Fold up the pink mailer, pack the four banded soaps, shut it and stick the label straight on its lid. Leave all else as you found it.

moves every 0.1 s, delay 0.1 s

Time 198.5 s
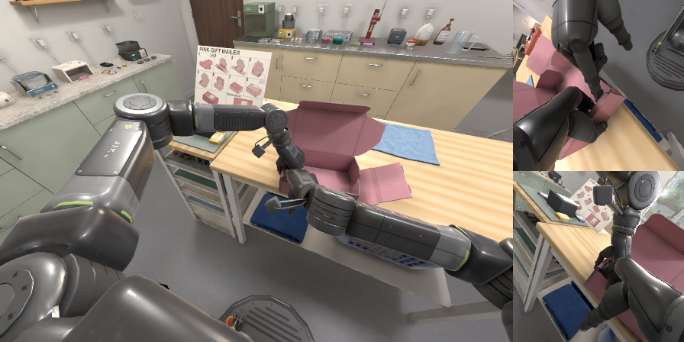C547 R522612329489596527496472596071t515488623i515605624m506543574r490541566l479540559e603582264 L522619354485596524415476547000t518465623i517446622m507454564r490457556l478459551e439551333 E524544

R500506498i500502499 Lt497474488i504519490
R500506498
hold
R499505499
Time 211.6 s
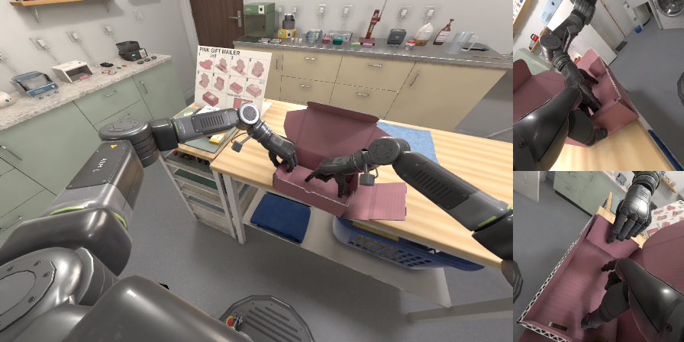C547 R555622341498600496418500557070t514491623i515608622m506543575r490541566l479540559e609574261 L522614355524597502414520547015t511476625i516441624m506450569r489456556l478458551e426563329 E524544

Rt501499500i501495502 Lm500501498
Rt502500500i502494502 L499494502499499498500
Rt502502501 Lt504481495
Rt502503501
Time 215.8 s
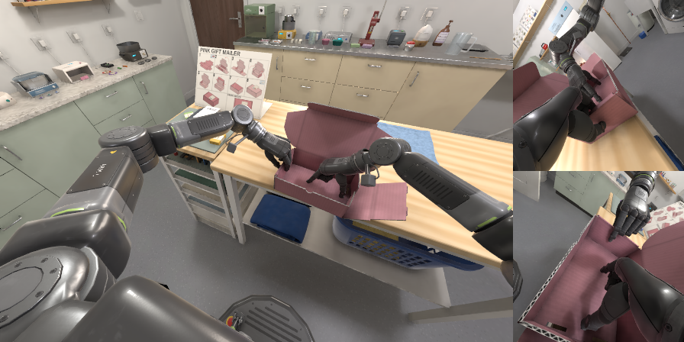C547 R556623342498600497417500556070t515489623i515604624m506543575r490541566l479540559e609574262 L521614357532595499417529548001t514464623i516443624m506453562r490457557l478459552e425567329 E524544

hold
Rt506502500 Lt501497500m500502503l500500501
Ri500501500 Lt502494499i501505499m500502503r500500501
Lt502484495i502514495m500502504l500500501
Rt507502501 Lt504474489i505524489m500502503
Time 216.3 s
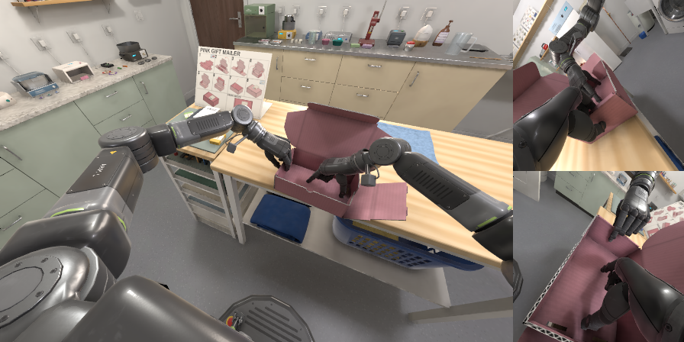C547 R556623341498600496417500556070t515490623i515606624m506543575r490541566l479540559e610574262 L521614357533595499417529548001t514464624i516442624m506454563r490458558l478459553e425567329 E524544

Rt510501501 Lt504472487i505526487m500501501r500499499l501500499
Rt508502501 Lt504472486i505527486m500501500r500499498
Ri501499500 Ll500499498
Lm500501500r500500498
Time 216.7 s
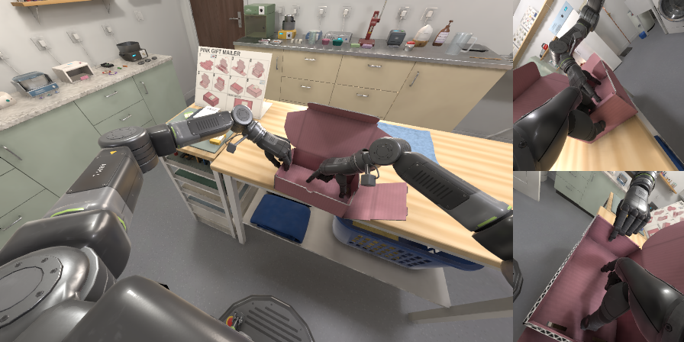C547 R556623341498600496417501556070t515489623i515606623m506543575r490541566l479540559e610574262 L521614357533595499417529548000t514462623i516443624m506454563r490457558l479459552e425567329 E524544

hold
hold
Ri500499501
hold
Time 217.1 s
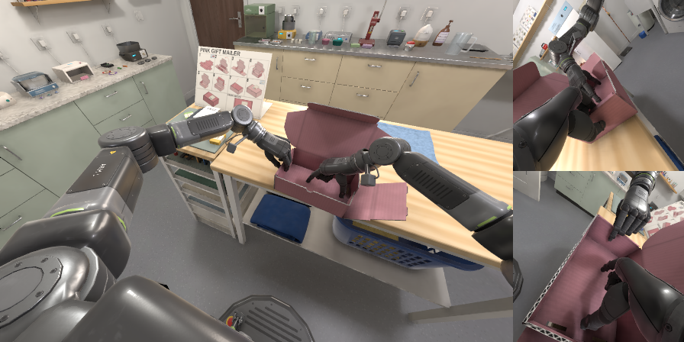C547 R556623341498600496417501556070t515490623i516606623m506543575r490541566l479540559e609574262 L521614357532595500417529548000t514462623i517444624m506453563r490457556l478458551e425567329 E524544

Ri500498501
Rt506502500
L500515498499500503500
L500510498500500504500
L501504498501500506500e504492503
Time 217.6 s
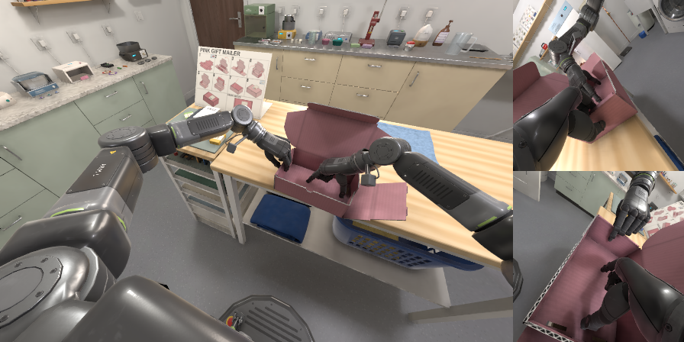C547 R556623341498600496417501556070t515490623i515606624m506543575r490541566l479540559e609574262 L521614357532595500417528548000t514462623i517444624m506453563r490457556l478458551e425567329 E524544

Rt505502500 L502499498501501506500e505488504
Rt504502500 L502496498501501505500t502484494i502515494m500501500
Rt503502500i500498500 L502496498t500498500i500501500m500499501
L501496498t500501500i500499500
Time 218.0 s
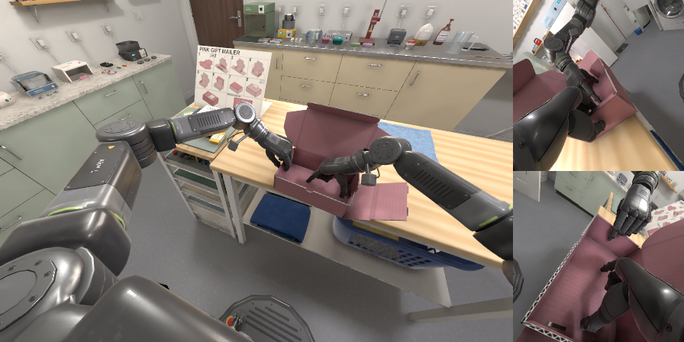C547 R555622341498600496417501556071t516489622i516606624m506543575r490541566l479540559e609574261 L521613356526597501415522549000t515462623i517444624m506455562r490457556l478458551e426563329 E524544

Ri499497501 Lt500501500i500498500m500499500
Ri499497501 Lt500501499i500498500
Rt503503501i499495501 Lt500501499i500498500
Ri499494501 Lt500509500i499491501m500502503r500501502l501502502
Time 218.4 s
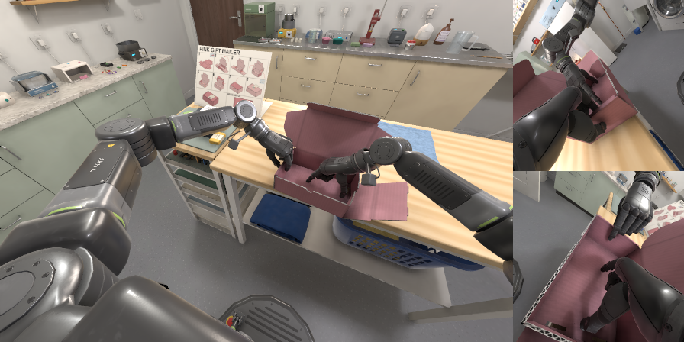C547 R556622341498600496417501556071t516489622i516606623m506543575r490541566l479540559e609574261 L521612356525597501415521549003t514466624i517441625m506453563r490457556l478458551e426562329 E524544

Ri499494502 Lt501517500i499485500m500503507r500502506l501502503
Ri499492502 Lt501517501i499484501m500501505r500501505l501502506
Ri499491503 Lt501511501i499490500m500501507
Ri499490503 Li499495500m500500505r500500502
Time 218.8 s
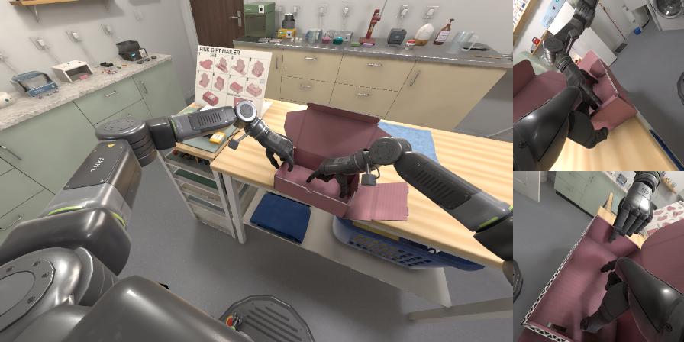C547 R555622341497600496417500556071t516488622i515605624m506543575r490541566l479540559e609574261 L521612356525597501415521549023t515480624i516428625m506456568r490459561l479460554e426562329 E524544

Ri500489503 Lt500501500m500501505r500500502l500500502
Ri500488503 Lr500500502l500500502
Lm500500503r500500502
L502500498502500503500r500500502l500500502
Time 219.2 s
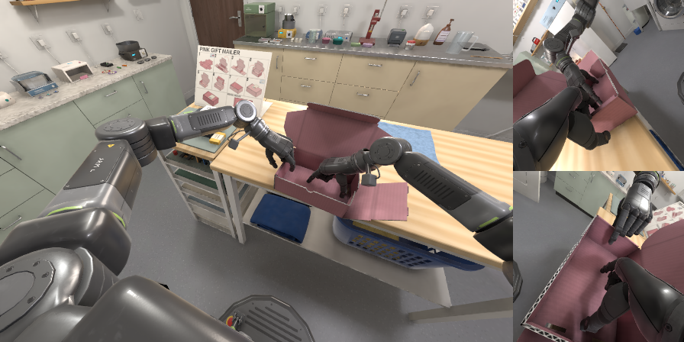C547 R555622341497600496417500556071t516488622i515603624m506543575r490541566l479540559e610574261 L521612356525597501415521549029t515484624i515423625m507457573r490459563l478461558e426562329 E524544

L504501497505500509500
Ri500488503 L506503496508500514500m499499502r500501501
L507504496509500517500r500501501
L507505495509500517500m499499503
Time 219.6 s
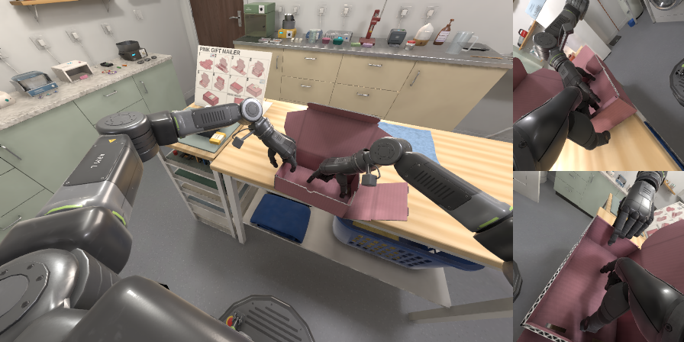C547 R555622341497600497417499556071t515488622i515603625m506543575r490541566l479540559e610574261 L521612356514599508414509550028t515484624i515423625m506457572r490459565l478461560e428559330 E524544

L506506496509500517500m500499504
L505506496508501515500m500499505
L503502499505500509500
Ri500489502 Lm500500499
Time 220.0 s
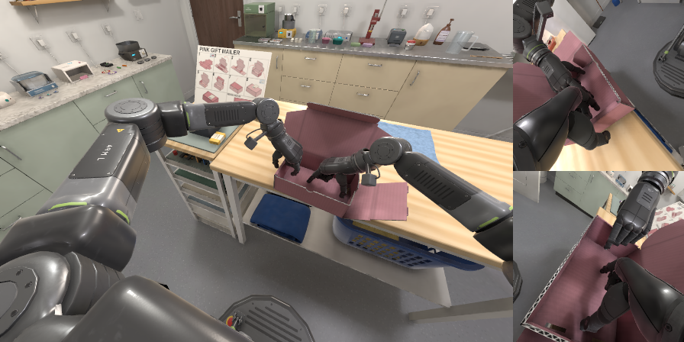C547 R555622341497600496417499556070t516488622i515602625m506543575r490541566l479540559e609574261 L522614355495598519414486550029t515484624i515423625m506456576r490460566l478461560e435553332 E524544

Ri500490502 L500499499
hold
hold
Ri500489503
hold
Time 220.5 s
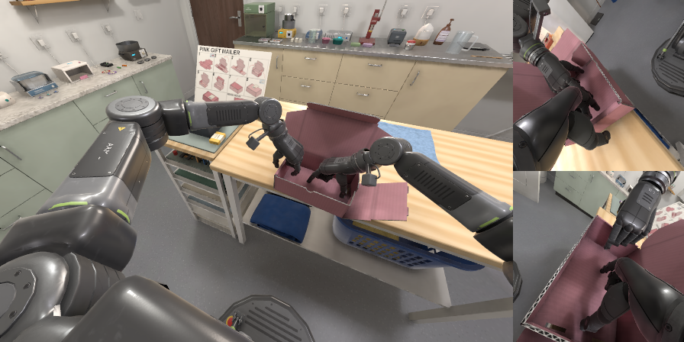C547 R555622341497600497417499556070t516488622i515602625m506543575r490541566l479540559e609574261 L522614355493598519414485549029t515484624i515423625m506456575r490460566l478461560e436552332 E524544

Ri500489502
L501503499501500501500
Ri500490502 L502511498501500502500
L503518497502500503500e507502501
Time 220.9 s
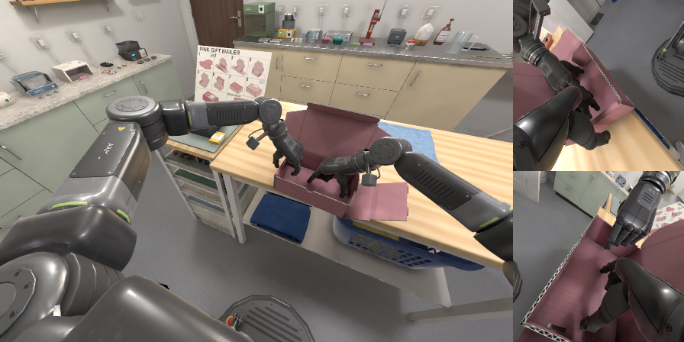C547 R555622341497600497417499556070t516488622i515602625m506543575r490541566l479540559e609574261 L522614355493598520414484549029t515484624i515423625m506456575r490460566l478461560e436552332 E524544

L504520497502500503500
R500497495t500514503i500488502 L503516497502500503500
R498476494i500487501
R498454492500500500500t499517502i500486501e509476499
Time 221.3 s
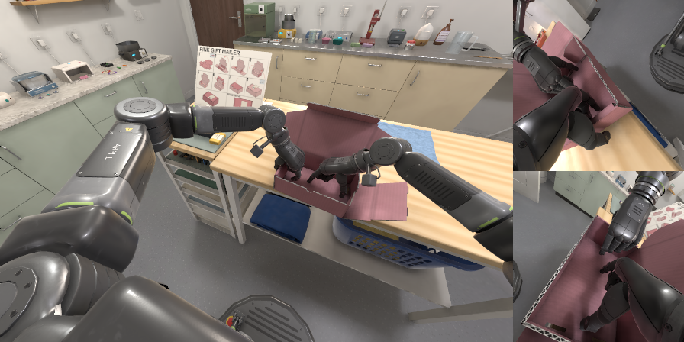C547 R555622341497600496417500557067t516490623i515601625m506543575r490541566l479540559e610574261 L524620355490597522415481549028t515484624i515426625m506456575r490460566l478461560e439553333 E524544

R500438492502500500500t499512500i500492499 Li500495501
R510441484506499500500t499509499i500491499 Li500493502
R522450476510499501500t500508500i500497500
R535459469514498501500t500503500i500495500 Li500492502
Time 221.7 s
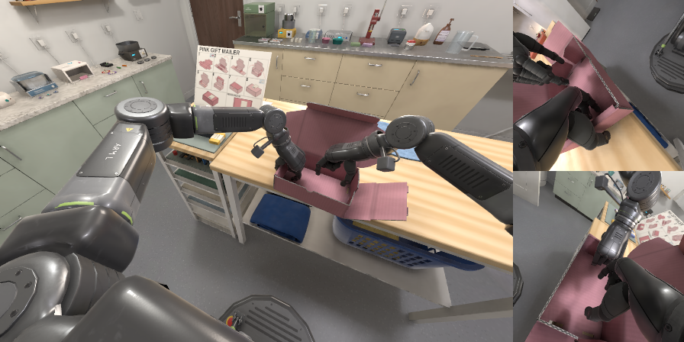C547 R556603337497600499417498556040t515509624i515584625m506543575r490541566l479540559e614565258 L524620354490597522415481549027t515484624i515427624m506456575r490460566l478461560e439553333 E524544

R540462466515498501500t500499500i500499500 Li499492501
R534471471513498501500t500510499i501487499m500500498r500500499l500500499e526494454 Li499491501
R518484484t500501500i500499500m500500499r500499500l500499500 Li499490501
R505495495502499500500t500507500i500493500 Li499489501
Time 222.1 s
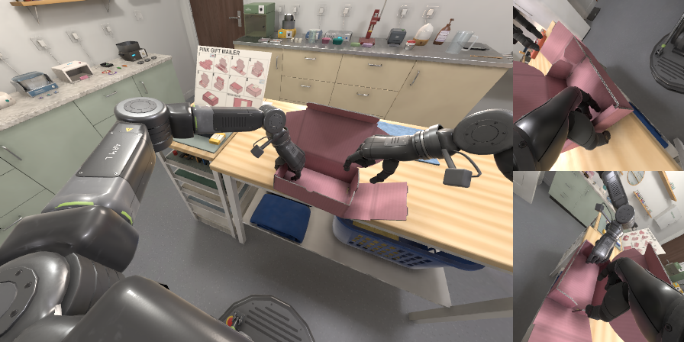C547 R569589327496598517416487553034t515512624i515579625m506544574r490541566l479540559e626563241 L524620355490597522415481549027t515484624i515427625m506456575r490460566l478461560e438553333 E524544

Rt500498500i500505500m500500501 Li500488501
Ri500503500 Li500488501
Li500487501
Li499487501
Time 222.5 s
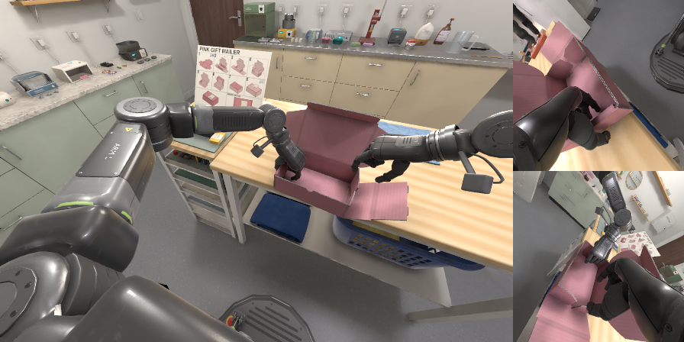C547 R570587325495598519416486552028t515517624i515576625m506543574r490540566l479539559e627562239 L524620354490597522415481549027t515484624i515426625m506456575r490460566l478461560e439553333 E524544

Rt500499500 Li499486501
R500500501
Li499485500
hold
Li499485500
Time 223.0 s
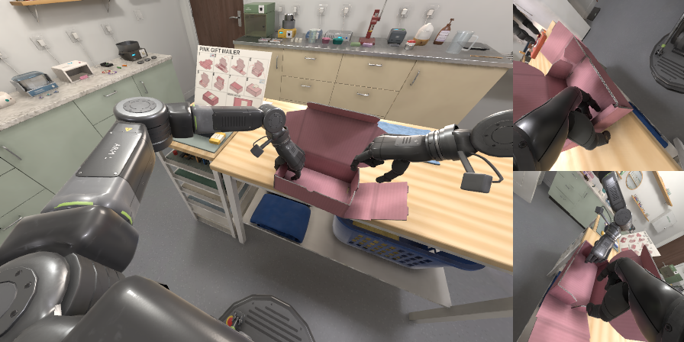C547 R570588326496598519416486552032t515514624i515579625m506543574r490540566l479539559e627562239 L524619355490597522415481549028t515484624i515425625m506456575r490460566l478461560e439553333 E524544

Li499484500
R501501501t500503500i500497500
R506506509503500497500t500505500i500495500
R511513518506499493500 Li499483500
R514517524508499490500t500504500i500496500
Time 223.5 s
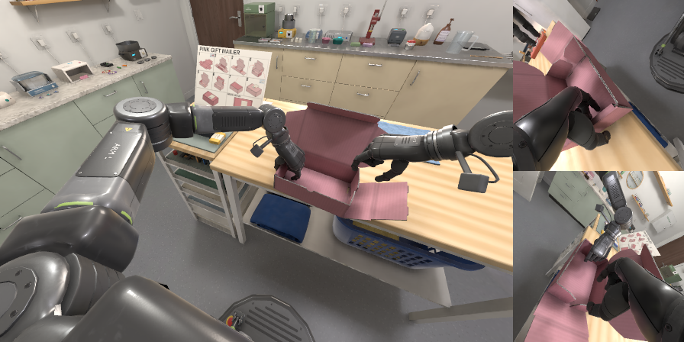C547 R572589328498598521416487552027t515517624i515576625m506543574r490540566l479539559e627562239 L524620355490597522415481549028t515484624i515424625m506456575r490460566l478461560e439553333 E524544

R514521524508499491500i500497500
R510530516506500494500t501512498i501487498m500500498r500501498l500501499 Li499482500
R505541507t500499500i500499500m501500500r500501500l500501500
R502542501501500499500t501509499i501490498m500500499r500500499l500501499
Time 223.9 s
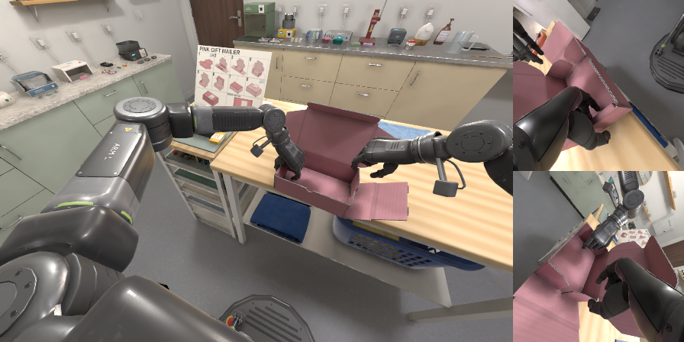C547 R576596335507596529414491550020t515522624i516571625m506543574r490540566l479539559e625565242 L524620355490597522415481549028t515484624i515424625m506456575r490460566l478461560e439553333 E524544

R501532499t499498501i499501501m500500501r500500501l500500501 Li499482500
R499518500t499506501i499497501e499505499
R498507501t499502501i499499501 Li499481500
R498500501t500504500i500495500
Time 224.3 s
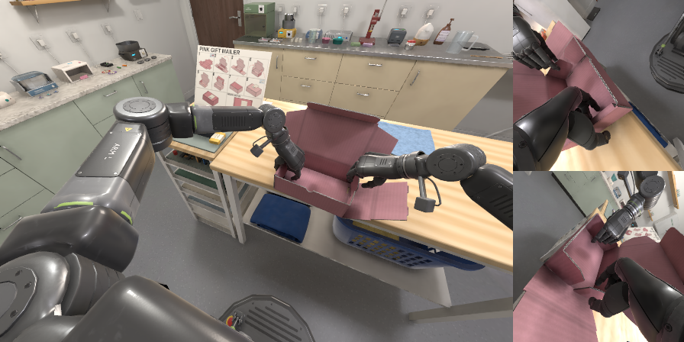C547 R576610336507595530414491550013t515527624i515566626m506543574r490540566l478539560e624571241 L524620355490597522415481549028t515484624i515424625m506456575r490460566l478461560e438553333 E524544

R497499501t500505500i500495500 Li499481500
R496499501t501508498i501492498r500500499l501500499 Li499481500
R496499502t500501500i500498500r500499500l501500500
R497499502t501504499i501495499
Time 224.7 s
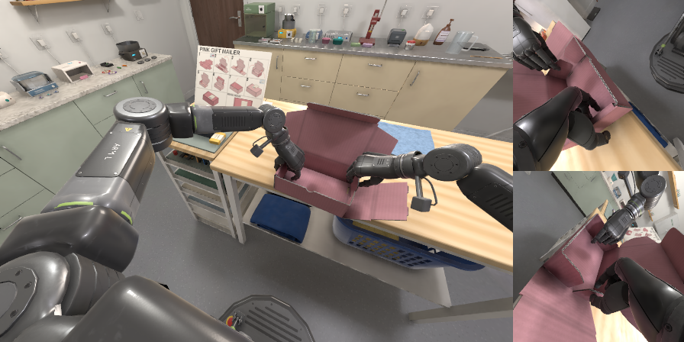C547 R575610337507595530414491550003t515533624i516559625m506543574r490540566l479539559e624571242 L524620355490597522415481549029t515484624i515424625m506456575r490460566l478461560e439553333 E524544

Rt501511496i502489496m500500497r500500498l500500498 Li499480499
Rt502520493i504481492r500500497
Rt499498501i499502501m500500501r500501500l500500501
Rt500499501i499502501m500500502l500500501
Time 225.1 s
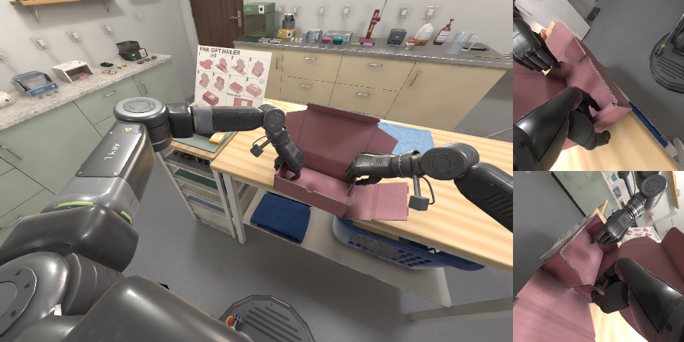C547 R574610337508595530414491550000t516539622i519552623m506543571r490540564l479539558e624571243 L524620355490597522415481549029t515484624i515423625m506456575r490460566l478461560e439553333 E524544

Rt501510497i500490496m500500499r500501500l500500499
Rt503525489i504477488m500500497r500500497
Rt503527487i505476487m500500497l501500497
Rm500500497r500500497l501501498
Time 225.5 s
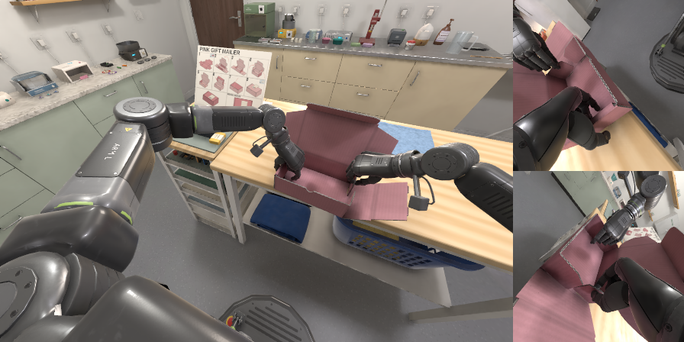C547 R574610337507595530414491550000t516539623i517552623m506543571r490541563l479539557e624571243 L524620355490597522415481549029t515484624i515423625m506456575r490460566l478461560e439553333 E524544

R500500499m500500497r500500497l501501498 Li499480499
R499501498502500499500i505477487m500500497l500500498
R499502497504500498500m500500497r500500497l500500498 Li498479499
R498503495505500497500t503524488m500500497l500500498
R498503495505501497500
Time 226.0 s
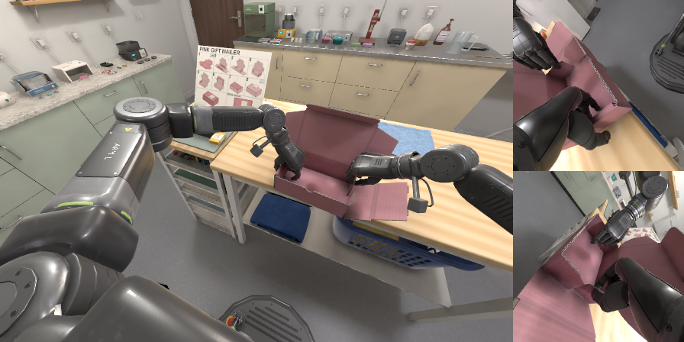C547 R574610337509594532414491550000t516540622i517552623m506544567r490540560l479540554e624571242 L523620355490597522415481549029t515484624i515423625m506456575r490460566l478461560e439553333 E524544

R499505496m500500497r499501498l500501498
R499507498502500499500
R500507499
Rm500501499r500501499l500501499 Li500482499
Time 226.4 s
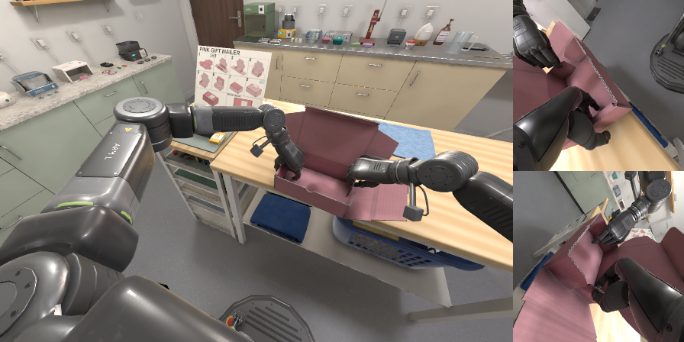C547 R574611336511592537414491550000t516540622i517552623m507544564r490541557l479541552e625572240 L524620355491597522415481549030t515484624i514421625m506456575r490460566l478461560e439553333 E524544

Li500483499
hold
Ri505476487r500501499
R500505499 Li500484500
R500502499
R500501499t501512495i502487494 Li501485500
R500501500t500499500i500499500
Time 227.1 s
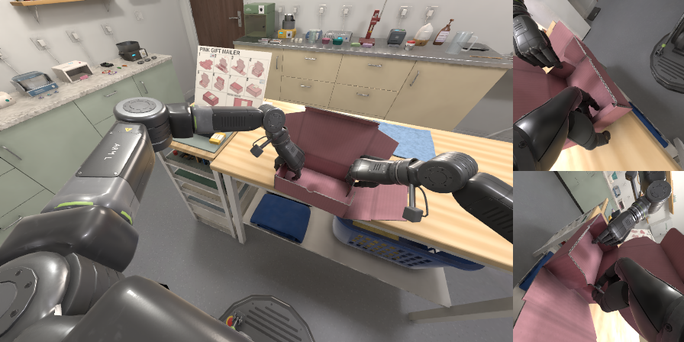C547 R574611336512592537414491550000t515540622i517552623m507545563r490543556l478542551e625572239 L524619355491597522415481549030t515484624i514421626m506456575r490460566l478461560e439553333 E524544

Ri500501500
Rt500499500i500502500
Rt500499500i500502500 Li500486499
Rt501498500i500502500
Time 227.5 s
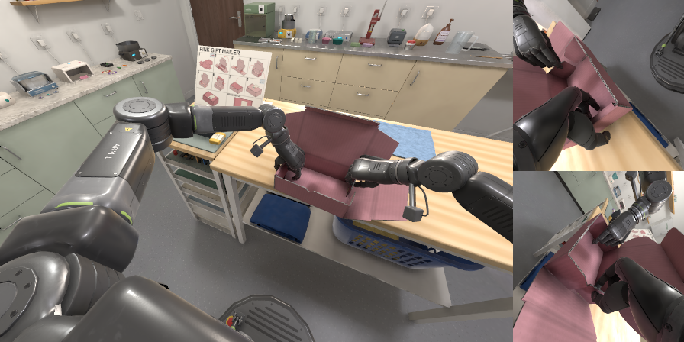C547 R574611336512592537414491550000t515538622i517554624m507545563r490543556l478542551e625572240 L524619355491597522415481549030t515484624i515421626m506456575r490460566l478461560e439553333 E524544

Rt500489501i499512501m500500502r500500503l500499503
Rt500485501i499516501m500499507r500499504 Li500486500
Rt500487501i499514501m500500505r500498507l501498506
Ri499508501m500500503l500499503 Li500487500
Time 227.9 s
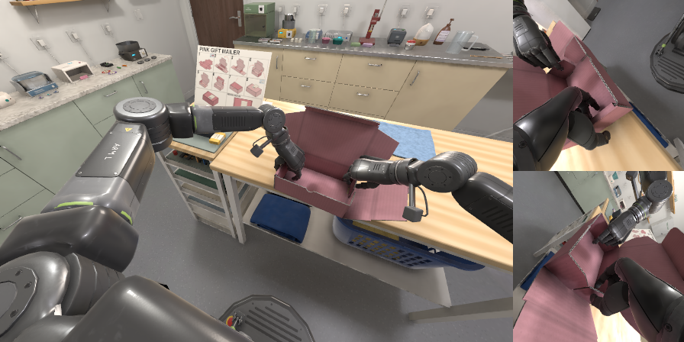C547 R573611336511592537414491550010t515529623i516564624m507544566r490542558l478541553e625572239 L524620355491597522415481549030t515484624i515421625m506456575r490460566l478461560e438553333 E524544

Rt500497501m500500505r500500504l500500503 Li500487501
Rr500500502l500500502
R500488499m500499505r500500502 Li500488501
R500469499
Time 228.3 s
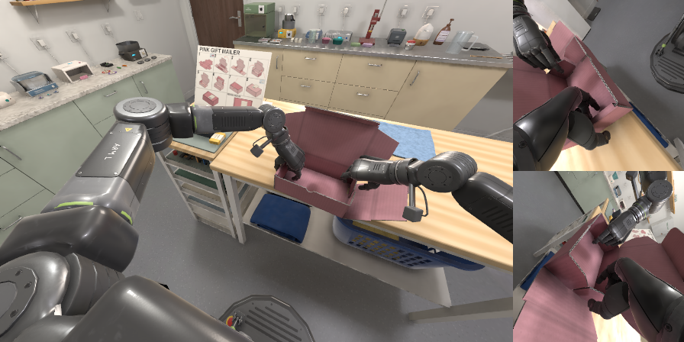C547 R574611336511592537414491550021t515522624i515572625m507544572r490541564l478540557e625572240 L524619355491597522415481549030t515484624i515422626m506456575r490460566l478461560e438553333 E524544

R503453498t500495500i500505500r500500502l500500501
R506447493499501502500t500493500i500507500
R514455484498502505500e509480487
R524467473497502508500l501499501e514486470 Li500488500
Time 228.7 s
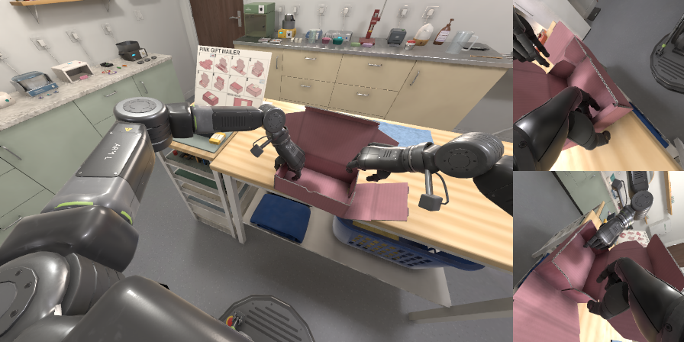C547 R574597335511592536414491550026t515518625i515576625m507543574r490541566l478540559e626566240 L524619355491597522415481549030t515484624i515422626m506456575r490460566l478461560e439553333 E524544

R533479464496503510500
R537486460496503512500
R538490461496502512500
R540494463496500512500
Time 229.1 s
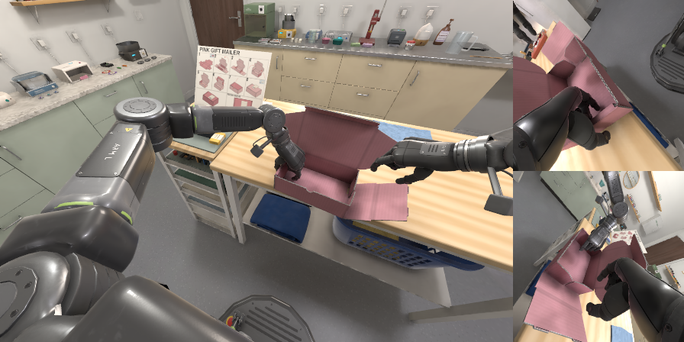C547 R585587323501595532418483554031t515515625i515579625m507543574r490541566l479539560e631563226 L524620355491597522415481549029t515484624i515422626m506456575r490460566l478461560e438553333 E524544

R542502467498497513500 Li500488500
R545511471500492514500
R537513480501491511500
R521508491
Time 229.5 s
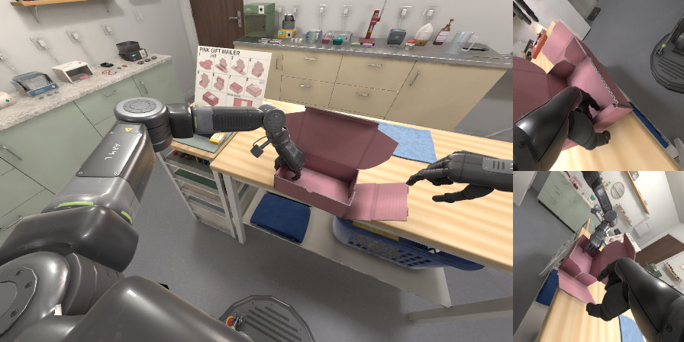C547 R599587310484594530420470551031t515515625i515579625m507543574r490541566l479539560e633565211 L524620355491597522415481549029t515484624i515422626m506456575r490460566l478461560e438553333 E524544

R506503498500498502500
hold
hold
R508517496500500501500e500501494
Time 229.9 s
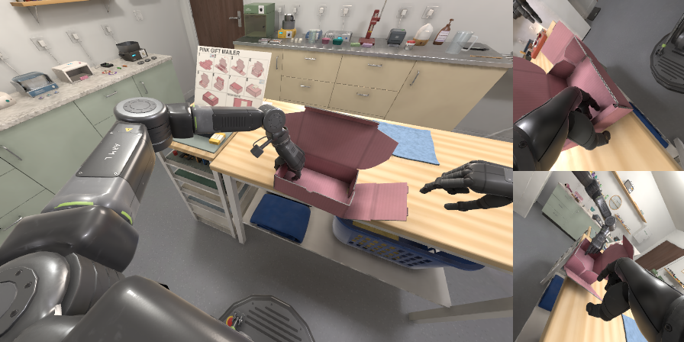C547 R604590307477593530419465547031t515515625i515579625m507543574r490541566l479539560e633566209 L524620355491597522415481549029t515484624i515423625m506456575r490460566l478461560e438553333 E524544

R516534492502499504500
R517546492504500509500
R509544496507500513500
R502541499509500515500
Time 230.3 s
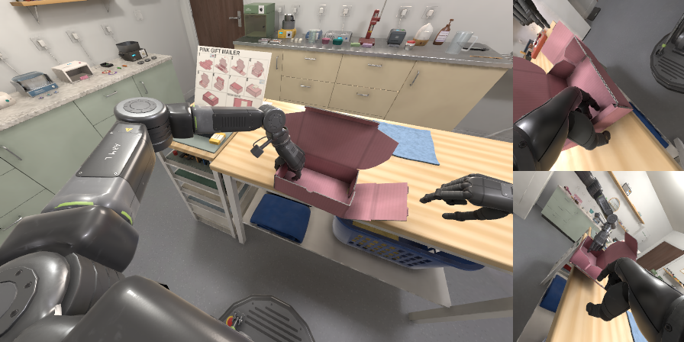C547 R609600305472591532421460546031t515515625i515579625m507543574r490541566l479539560e632569206 L524620355491597522415481549029t515484624i515423625m506456575r490460566l478461560e438553333 E524544

R496537502510500515500
R485527509509500514500
R472515516507500513500e487534510
R463498521506500512500e485536512
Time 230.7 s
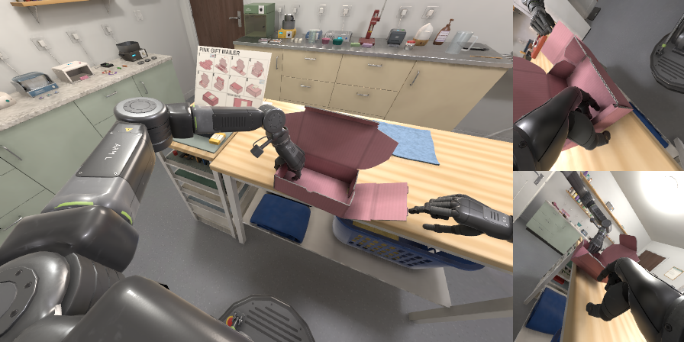C547 R607613306456579542430440540031t515515625i515579625m507543574r490541566l479539560e629579206 L524620355491597522415481549029t515484624i515423625m506456575r490460566l478461560e438553333 E524544

R461485522506500511500e484533512
R462480522506500509500e485528513 Li500488500
R466482519505500508500e487523513
R477490513
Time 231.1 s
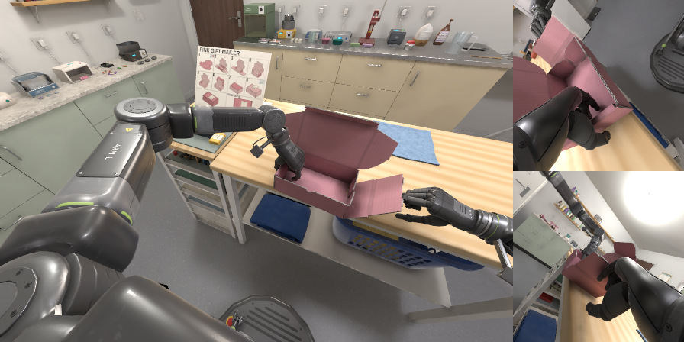C547 R593610314445569548440428534031t515515625i515579625m507543574r490541566l479539560e624592211 L524620355491597522415481549029t515484624i515422625m506456575r490460566l478461560e438553333 E524544

hold
hold
Ri500501500
hold
R493498504500500501500
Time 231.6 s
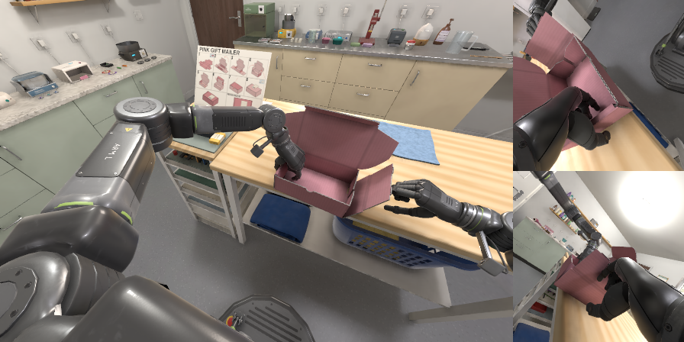C547 R587607318442565549443425533031t515515625i515579625m507543574r490541566l479539560e622595213 L524620355491597522415481549029t515484624i515423625m506456575r490460566l478461560e438553333 E524544

R480496511501500502500
R469495517
R466496519 Li500489501
R467498519500500499500
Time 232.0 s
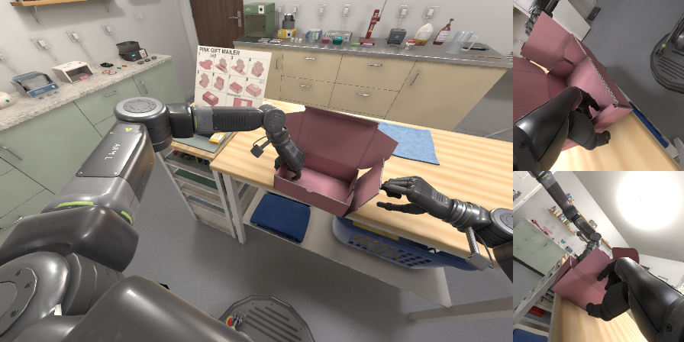C547 R581606321441564550444423532032t515514625i515579625m507543574r490541566l479539560e620597216 L524620355491597522415481549029t515484624i515423625m506456575r490460566l478461560e438553333 E524544

R469500518499500497500e496500518
R473501515497500494500e501492517
R480502510494500490500i499506501
R489502506492500486500
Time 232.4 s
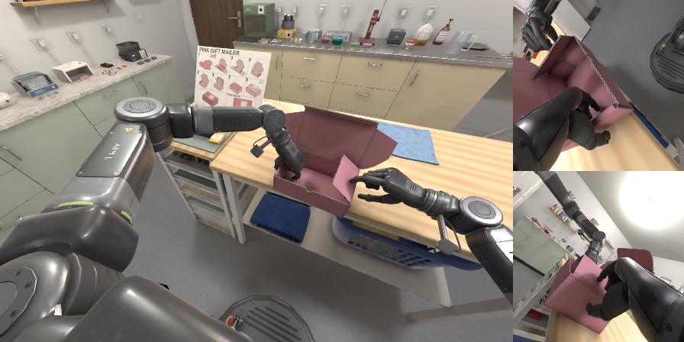C547 R570606328443566549442425533031t515514625i515578625m507543574r490541566l479539560e619597223 L524620355491597522415481549029t515484624i515423626m506456575r490460566l478461560e438553333 E524544

R495502503491500485500 Li500488500
R496501503491500484500
R496502503491500484500
R495502503491500484500i501499500
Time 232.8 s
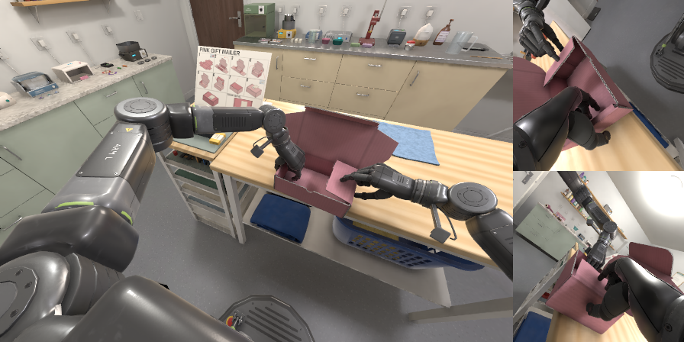C547 R568607329456580541430441540033t515514625i514581626m507543574r490541566l479539560e622589227 L524620355491597522415481549029t515484624i515423625m506456575r490460566l478461560e439553333 E524544

R494502503491500485500
R494502503491500485500
R495503502491500484500i501499500
R496504502491500484500e500478519
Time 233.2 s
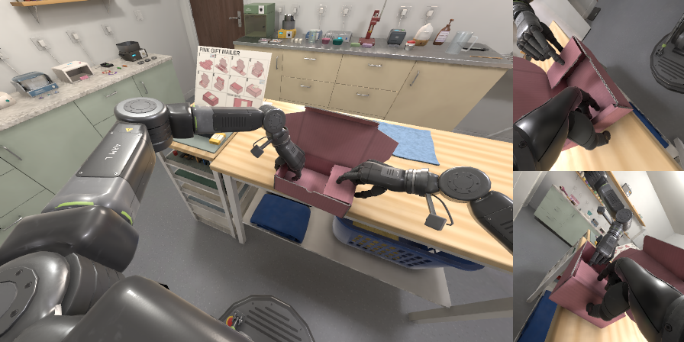C547 R567608330473591531420461545032t515514625i515580626m507543574r490541566l479539560e624581233 L524620355491597522415481549029t515484624i515423625m506456575r490460566l478461560e439553333 E524544

R496504502491500485500e499479520
R497504502492500485500i500499500
R497505502491500485500
R497505501491500484500
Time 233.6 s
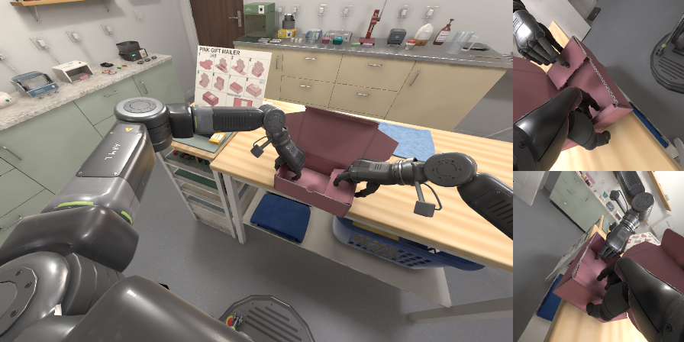C547 R566610330492598520414483549032t515514625i515579625m507543574r490541566l479539560e624573241 L524619355491597522415481549029t515484624i515423625m506456575r490460566l478461560e439553333 E524544

R496506502491500484500
R497505501493500487500
hold
hold
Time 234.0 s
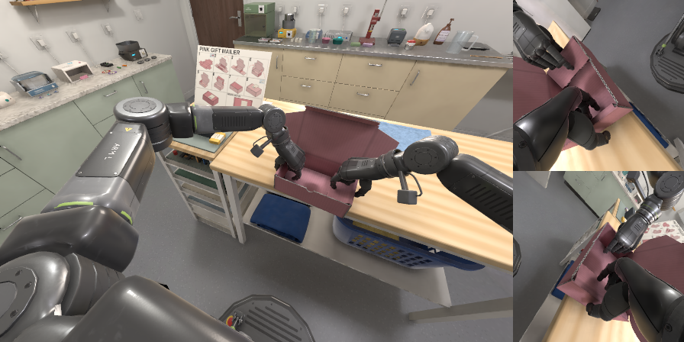C547 R566612330509599511413503549032t515514625i515579625m507543574r490541566l479539560e621568249 L524619355491597522415481549029t515484624i515422625m506456575r490460566l478461560e439553333 E524544

hold
R504506498498500496500t500503500
R506512497496501492500t500506499i500494499m500500499r500500499
R506515497496501492500t500508499i500492499m500500498r500500498l500500498
